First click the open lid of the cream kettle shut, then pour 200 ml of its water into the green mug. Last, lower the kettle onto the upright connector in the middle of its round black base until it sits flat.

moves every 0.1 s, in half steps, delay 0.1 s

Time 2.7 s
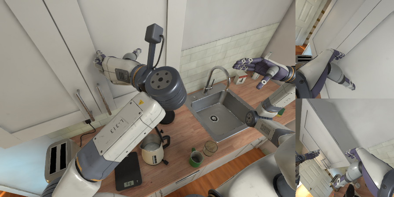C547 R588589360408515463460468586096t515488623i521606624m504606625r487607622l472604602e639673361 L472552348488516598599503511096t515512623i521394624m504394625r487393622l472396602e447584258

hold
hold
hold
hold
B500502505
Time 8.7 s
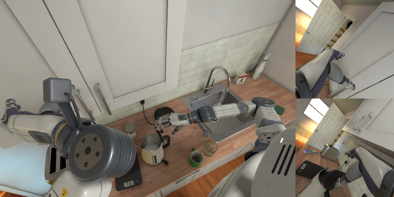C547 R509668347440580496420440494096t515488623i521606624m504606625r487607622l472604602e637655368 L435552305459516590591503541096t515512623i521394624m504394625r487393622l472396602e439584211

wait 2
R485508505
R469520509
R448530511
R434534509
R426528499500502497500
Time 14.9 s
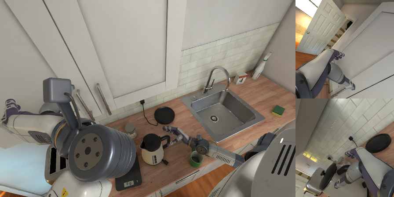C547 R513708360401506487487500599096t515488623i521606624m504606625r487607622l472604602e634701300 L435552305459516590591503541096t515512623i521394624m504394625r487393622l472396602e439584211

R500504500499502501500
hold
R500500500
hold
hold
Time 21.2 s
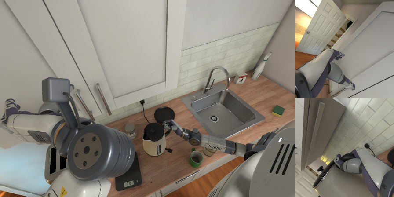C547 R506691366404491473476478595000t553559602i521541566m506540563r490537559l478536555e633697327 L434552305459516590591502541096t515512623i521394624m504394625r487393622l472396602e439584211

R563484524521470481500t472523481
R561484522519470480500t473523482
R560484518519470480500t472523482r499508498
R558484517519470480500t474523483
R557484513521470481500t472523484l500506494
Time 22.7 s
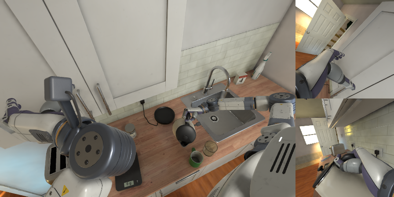C547 R542691371448555435415460534000t553559602i521541565m505540564r490537559l477536556e652642362 L434552305459516590591503541096t515512623i521394624m504394625r487393622l472396602e439584211

R533508474534472493500t472523485
R532508472532472495500t472524482
R532508472530474495500t473524483r499508498
R525506477525480496500t471523485
R519504483520486497500t473524483
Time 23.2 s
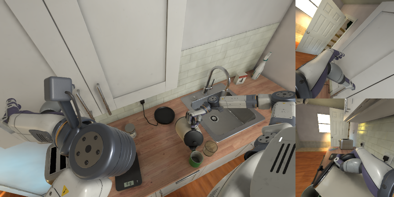C547 R550695366464571440409458505000t553559602i520541565m505540564r490537558l477536556e654639362 L434552305459516590591503541096t515512623i521394624m504394625r487393622l472396602e439584211

R512498490514492497500t472524483
R506496494t472523485
Rt472524482i502504489l500505493
Rt472524483
Rt471523485
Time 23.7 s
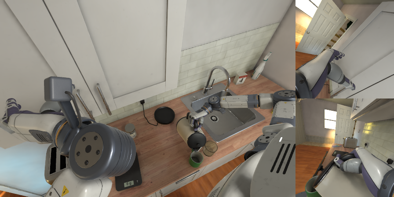C547 R553697363470576443408460495000t553559602i520541565m505540564r490537559l477536556e654637361 L434552305459516590591503541096t515512623i521394624m504394625r487393622l472396602e439584211

Rt473524483
R501492499t471524483r499508497l501506493
R501492499506500500500t472523485
R503492491513500501500t471524483i501504489
R504494484521500501500t472524483r499508498
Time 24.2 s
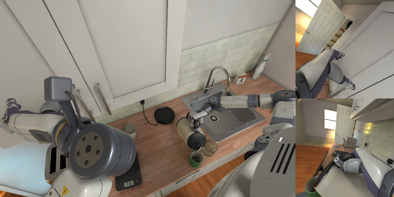C547 R553697363470576443409460495000t553559602i521541565m505540564r490537558l477536555e654637361 L434552305459516590591503541096t515512623i521394624m504394625r487393622l472396602e439584211

R506496476530498501500t471523485
R506498473533498501500t472524483m500505499
R505494472531500502500t471524483
R504490476527500501500t472523486i501504488
R504488482523500499500t471524483
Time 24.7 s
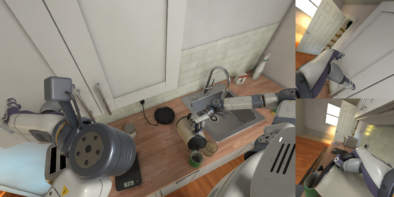C547 R554698359469584456409460488000t553559602i521541565m506540564r490537558l477536555e658632359 L434552305459516590591503541096t515512623i521394624m504394625r487393622l472396602e439584211

R504488484520500499500t472524484l500505493
R504488484518500501500t471524486
R504486484518500501500t472524483
R502486486517500502500t471524483m499505498
R503488489516500501500t472524483
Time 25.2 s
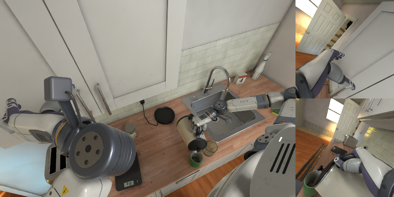C547 R554697355468589466409461483000t554559603i520541565m506540564r490537558l477536555e660628357 L434552305459516590591503541096t515512623i521394624m504394625r487393622l472396602e439584211

R503490489514500500500t471523486
R503488491514500500500t472524484
R503488491513500501500t471524483
R503488491513500501500t472524483
R503488489514500500500t471524486
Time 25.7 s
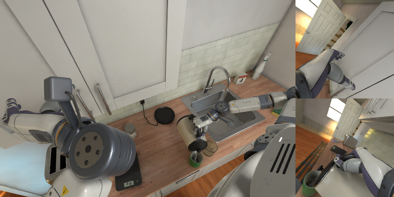C547 R554696354467590472410462481000t554559603i520541565m505540564r490537558l477536555e661626356 L434552305459516590591503541096t515512623i521394624m504394625r487393622l472396602e439584211

R503488489514500500500t472524484
R504488490514500500500t471524483
R504490490513500501500t472524483i501504487
R503490491513500501500t472524484
R503492494513500501500
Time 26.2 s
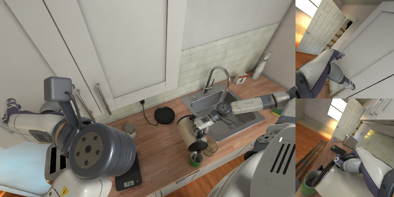C547 R554696351467592477410462479000t554559603i520541565m505540564r490537558l477536555e662624355 L434552305459516590591503541096t515512623i521394624m504394625r487393622l472396602e439584211

hold
R504492498t472523486
Rt471524484
Rt471524486m500505498
Rt471524484
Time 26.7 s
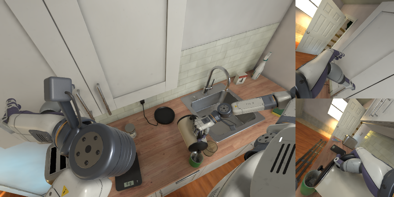C547 R554695351467592479410462478000t554559603i520541565m505540564r490537558l477536555e662623355 L434552305459516590591503541096t515512623i521394624m504394625r487393622l472396602e439584211

Rt472524484
Rt472524485
Rt471524484
Rt471524486
hold
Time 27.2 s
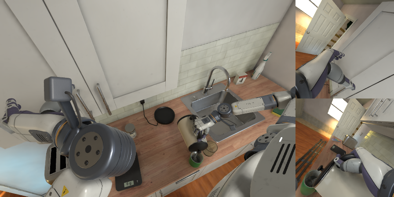C547 R554695351467592479410462478000t554559603i520541565m506540564r490537558l477536555e662623355 L434552305459516590591503541096t515512623i521394624m504394625r487393622l472396602e439584211

Rt472524484
hold
hold
hold
hold
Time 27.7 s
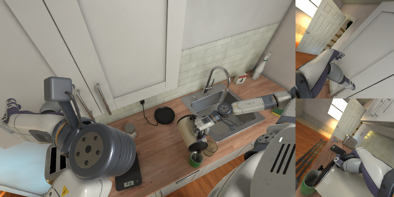C547 R554695351467592479410462478000t554559603i520541565m506540564r490537558l477536555e662623355 L434552305459516590591503541096t515512623i521394624m504394625r487393622l472396602e439584211

hold
Ri501504486
Rm500506499
hold
hold
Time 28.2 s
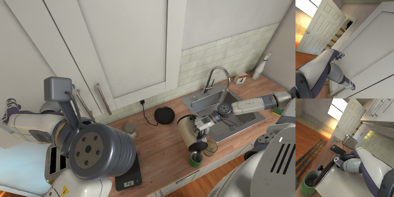C547 R554695351467592479410462478000t554559603i520541565m506540564r490537558l477536555e662623355 L434552305459516590591503541096t515512623i521394624m504394625r487393622l472396602e439584211

hold
R502494504501500499500m499505498
R500498511496500499500
R498502526486500498500
R500506535479500496500
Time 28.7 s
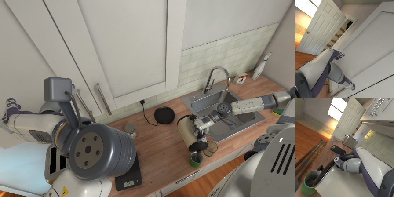C547 R554696352467591477410462479000t554559603i520541565m505540564r490537558l477536555e662624355 L435552305459516590591503541096t515512623i521394624m504394625r487393622l472396602e439584211

R498508542473500496500
R498510540473500496500
R498504534477500498500
R498496528483500498500
R499490524489500497500
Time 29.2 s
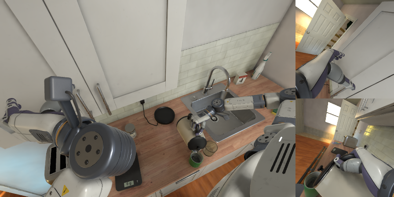C547 R554698359469585457409460488000t554559603i520541565m505540564r490537558l477536555e657633359 L434552305459516590591503541096t515512623i521394624m504394625r487393622l472396602e439584211

R496488524491502497500
R497488535490508499500
R496486551487516502500
R495486567484524502500
R495486575480530503500r498508498l501506493
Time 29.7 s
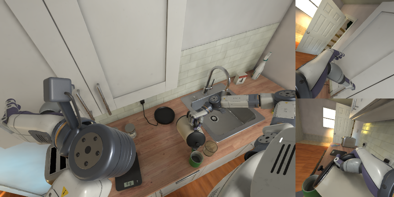C547 R553697367467577446409460498000t554559603i520541565m505540564r490537558l477536555e655637361 L434552305459516590591503541096t515512623i521394624m504394625r487393622l472396602e439584211

R495486578477534503500
R496486576477536503500
R496488574479536502500
R496490571477534503500
R495492569479534505500r499508498
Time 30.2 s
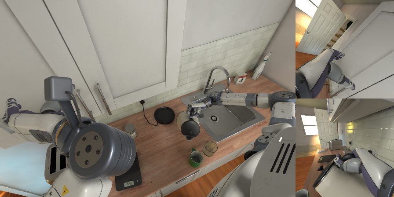C547 R551695385450564442414460531000t554559603i520541565m505540564r490537558l477536555e653640362 L435552305459516590591503541096t515512623i521394624m504394625r487393622l472396602e439584211

R493492574478534506500
R489494578478532512500
R487496581478530515500
R482500583478530518500
R480502583478532518500
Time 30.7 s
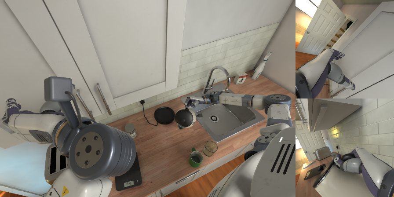C547 R548694401432549445427463557000t554559603i520541565m505540564r490537558l477536555e649647363 L435552305459516590591503541096t515512623i521394624m504394625r487393622l472396602e439584211

R475502578476532519500r499508498
R472502576476530519500m500506498
R471502572478530520500
R469502570478530520500
R468506563476532519500l500505494
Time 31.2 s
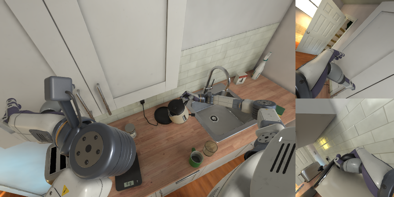C547 R542695421414528457449467579000t554559603i520541565m505540564r490537558l477536555e639658365 L434552305459516590591503541096t515512623i521394624m504394625r487393622l472396602e439584211

R466506559475532520500
R466514550477532522500
R467520540479530525500
R470528529482530525500i502504486r499508498
R474530519485526522500
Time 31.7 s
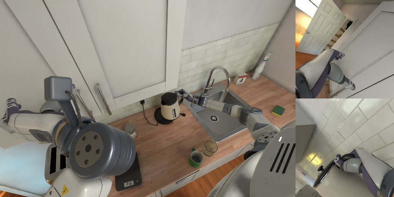C547 R534698438402504479479478595000t554559603i520541565m506540564r490537558l477536555e627670364 L434552305459516590591503541096t515512623i521394624m504394625r487393622l472396602e439584211

R479524510488520519500
R486512506492514514500
R493502502
hold
hold
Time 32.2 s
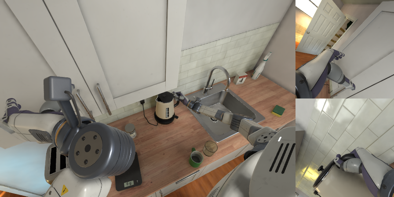C547 R529704442401491494496484599000t554559603i521541565m506540564r490537558l477536555e618679360 L434552305459516590591503541096t515512623i521394624m504394625r487393622l472396602e439584211

Rl500506494
hold
Ri501504487
Rm499506498
R498498496
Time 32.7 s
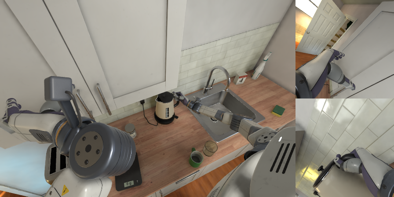C547 R529704442401491494496484599000t554559603i521541565m506540564r490537558l477536555e618679360 L434552305459516590591503541096t515512623i521394624m504394625r487393622l472396602e439584211

R500504494
R500514492
R500520492497500503500
R500524492
R500522494
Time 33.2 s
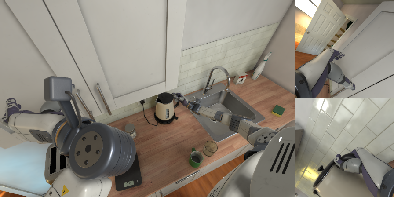C547 R529707441401491494496484599000t554559603i520541565m505540564r490537558l477536555e616681360 L434552305459516590591503541096t515512623i521394624m504394625r487393622l472396602e439584211

R501518499500500500500
R503510500
R504504501500500500500
hold
hold
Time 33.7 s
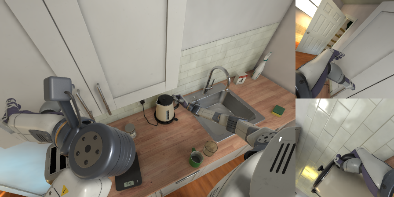C547 R529712441401491494496484599000t554559603i520541565m505540564r490537558l477536555e613682360 L434552305459516590591503541096t515512623i521394624m504394625r487393622l472396602e439584211

hold
Rm500506498
Rt487505499i500501500m501500500r500501500l501501500
Rt492505500i500499514m500498506r500500501
Rt501511498i503521546m499506537r500498518l501499504
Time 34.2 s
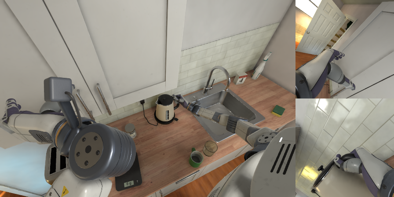C547 R530712442401491494496484599000t554559603i520541565m505540564r490537558l477536555e613681360 L434552305459516590591503541096t515512623i521394624m504394625r487393622l472396602e439584211

Rt509524490i509570550m499550562r497523553l497508531
Rt514529482i514602523m501608537r491576557l484545547
Rt508525484i512588492m502611498r487608521l470581525
Rt502515488i506543478m499568477r490588488l472576498
Rt499505496i502515485m499522481l491550478
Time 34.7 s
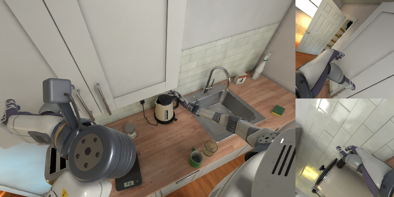C547 R530711441401491494496483598021t569579593i531618615m507611628r485577622l467554600e612681360 L435552305459516590591502541096t515512623i521394624m504394625r487393622l472396602e439584211

Rt499502499i501507492m499508491r498515484l500516487
Rl501507493
R503498500
R507494501
R519488507
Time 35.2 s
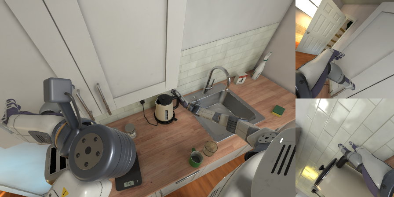C547 R530712441401491494496484599049t569588587i535646594m505657598r477648594l451623583e613682360 L435552305459516590591503541096t515512623i521394624m504394625r487393622l472396602e439584211

R531482510
R546474513
R557466513
R565458510
R574452501
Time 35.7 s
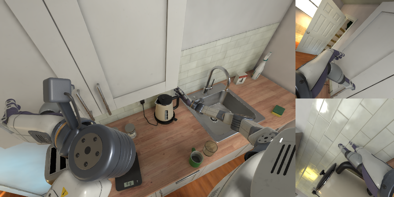C547 R538707444401491494496484599049t569588587i535646593m505657597r477648593l450624582e620679360 L434552305459516590591503541096t515512623i521394624m504394625r487393622l472396602e439584211

R576450492
R575450485
R563456483
R548468485500500500500
R529480492
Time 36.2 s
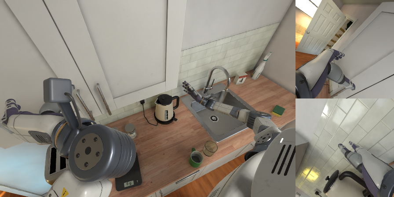C547 R555696442401491495496484599049t569588587i535646593m505657597r477648593l450624582e638670358 L435552305459516590591503541096t515512623i521394624m504394625r487393622l472396602e439584211

R514490497
hold
hold
hold
hold
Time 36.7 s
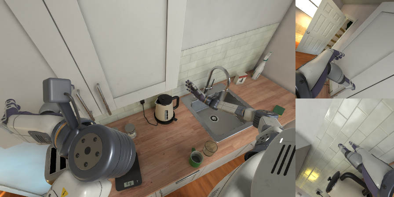C547 R559693441401491495496484599049t569588587i535646593m505657597r477648593l450624582e643667357 L434552305459516590591502541096t515512623i521394624m504394625r487393622l472396602e439584211

hold
hold
hold
hold
hold
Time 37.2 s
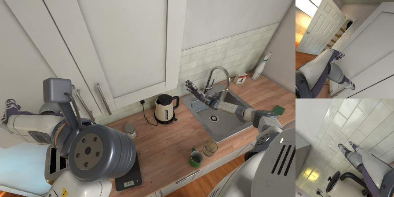C547 R559693441401491495496484599049t569588587i535646593m505657597r477648593l450624582e643668357 L435552305459516590591503541096t515512623i521394624m504394625r487393622l472396602e439584211

hold
hold
hold
hold
hold
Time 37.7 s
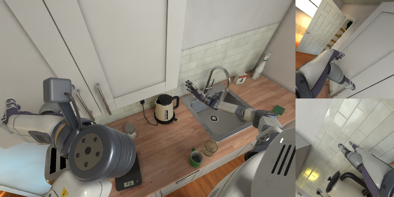C547 R559693441401491495496484599049t569588587i535646593m505657597r477648593l450624582e643668357 L435552305459516590591503541096t515512623i521394624m504394625r487393622l472396602e439584211

hold
hold
hold
hold
hold
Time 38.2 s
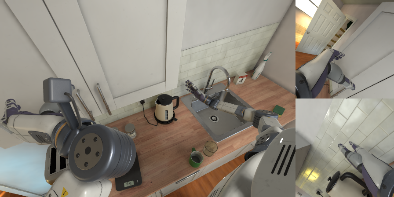C547 R558693441401491495496484599049t569588587i535646593m505657597r477648593l450624582e643668357 L435552305459516590591503541096t515512623i521394624m504394625r487393622l472396602e439584211

done
